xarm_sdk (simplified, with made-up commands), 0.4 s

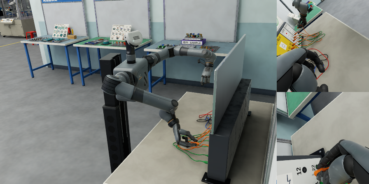R 558 -458 152, 97 -4 -24, -21 -66 -72, 0, tips 17 39 123, 25 60 126, 6 48 123, -14 43 57. L 528 278 190, 0 0 -100, 8 100 0, 14, tips 17 -25 108, 26 -67 109, 6 -43 75, -13 -40 66. Base. Camera 710 -1594 921, -34 86 -39, 94 34 -6
right.set_servo_cartesian([558.4, -457.7, 151.6, -108.7, -40.6, -79.8])
right.set_gripper_position(0)
right.move_thumb(16.6, 39.4, 122.8)
right.move_index(24.6, 59.8, 126.4)
right.move_middle(5.6, 47.8, 122.6)
right.move_ring(-13.5, 42.7, 56.5)
left.set_servo_cartesian([528.2, 277.5, 190.1, 179.8, -0.2, 175.2])
left.set_gripper_position(127)
left.move_thumb(17.0, -24.5, 107.7)
left.move_index(25.8, -67.3, 109.2)
left.move_middle(5.6, -43.5, 74.6)
left.move_ring(-13.1, -40.2, 66.4)
base.move(0.0, 0.0, 0.0)

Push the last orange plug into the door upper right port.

right.set_servo_cartesian([573.6, -487.1, 126.8, -109.7, -41.9, -80.1])
right.move_thumb(21.4, 69.6, 108.0)
right.move_index(22.5, 37.7, 116.9)
right.move_middle(5.6, 37.5, 116.5)
right.move_ring(-13.4, 42.7, 56.4)
left.set_servo_cartesian([528.7, 277.8, 189.7, 179.8, -0.3, 175.2])
left.set_gripper_position(126)
left.move_thumb(17.2, -23.9, 107.7)
left.move_index(25.9, -67.4, 109.2)
left.move_middle(5.6, -43.5, 74.7)
left.move_ring(-13.3, -40.3, 65.8)
